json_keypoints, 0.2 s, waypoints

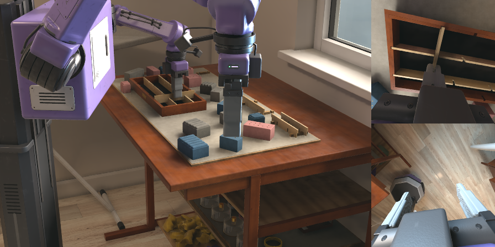R 476 -489 318, 0 0 -100, 0 -100 0, 94. L 285 417 50, 1 0 -100, -47 88 0, 3. Base. Camera 476 -1411 679, -8 92 -37, 100 9 -1
{"right": {"points": [476.5, -489.1, 438.5, 476.2, -432.3, 318.4, 476.4, -546.3, 318.6]}, "left": {"points": [284.0, 416.6, 170.3, 279.3, 427.2, 50.3, 290.2, 406.8, 50.3]}, "base": [0.0, 0.0, 0.000]}

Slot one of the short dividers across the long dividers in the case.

{"right": {"points": [476.9, -488.3, 438.7, 476.5, -431.6, 318.6, 476.7, -545.6, 318.9]}, "left": {"points": [285.6, 413.3, 167.6, 281.6, 422.5, 47.6, 291.0, 404.8, 47.6]}}
